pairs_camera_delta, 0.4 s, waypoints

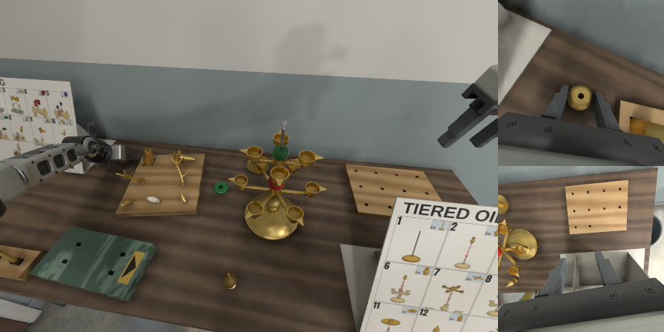R 373 -46 354, 0 57 82, 100 -1 1, 48. L -460 -31 752, -5 9 100, 100 -5 5, 43. Base. Head 8 45. Camera 530, 0 -71 -71

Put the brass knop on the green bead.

L: position x=+0 y=-3 z=-8 rotation rx=+0.0 ry=-0.2 rz=-0.3 grip=-14
